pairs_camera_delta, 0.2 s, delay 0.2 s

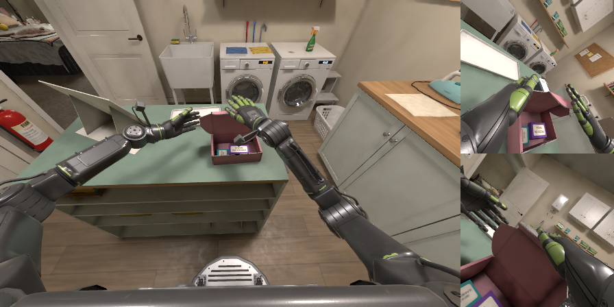R 35 -124 633, -22 13 97, -36 -93 4, 28, tips 56 104 74, 26 140 101, 4 154 102, -18 145 97, -39 123 85. L -122 -110 605, 99 10 7, 0 58 -81, 29, tips 55 -104 74, 27 -143 97, 5 -153 102, -18 -145 98, -40 -123 85. Base. Head -1 49. Camera 1411, 0 -66 -75

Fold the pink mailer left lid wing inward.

R: position x=-21 y=+13 z=+30 rotation rx=+0.3 ry=+1.3 rz=+1.2 grip=-1 thumb thumb_x=-1 thumb_y=+0 thumb_z=+0 index index_x=+0 index_y=+3 index_z=-3 middle middle_x=+0 middle_y=-1 middle_z=+1 ring ring_x=+0 ring_y=+0 ring_z=+0 little little_x=+0 little_y=+0 little_z=+1 | L: position x=+0 y=+0 z=-1 grip=-1 thumb thumb_x=-1 thumb_y=+0 thumb_z=+0 index index_x=+0 index_y=+1 index_z=+0 ring ring_x=+0 ring_y=+0 ring_z=+0 little little_x=+0 little_y=+0 little_z=+0 | base forward=+0 left=+0 turn_left=+0.0
